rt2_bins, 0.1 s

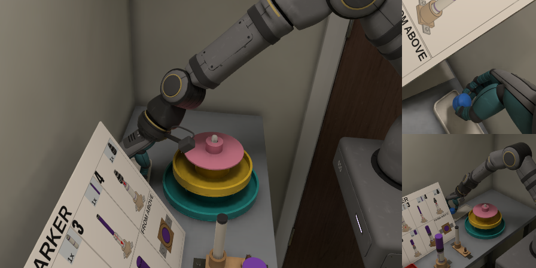R 598 45 70, 0 0 -100, 94 34 0, 23, tips 13 20 104, 19 56 105, 3 56 105. Base. Camera 442 597 593, 3 -81 -58, -100 -8 5

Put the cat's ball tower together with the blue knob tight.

0 126 127 140 128 128 157 229 128 130 128 128 127 128 129 127 127 128 128 128
